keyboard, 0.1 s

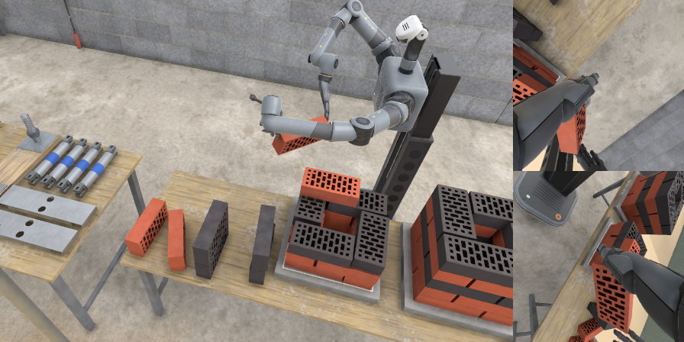R 306 1015 1414, -69 71 -14, 63 50 -60, 28, tips 58 103 74, 33 143 96, 6 152 102, -22 144 98. L 125 937 1266, 31 22 92, 11 -97 19, 28, tips 58 -103 74, 33 -143 96, 6 -153 102, -23 -152 86. Base. Camera 1455, 3 72 69, 100 -5 0

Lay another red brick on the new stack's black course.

L> x1 B 0 0 1.3
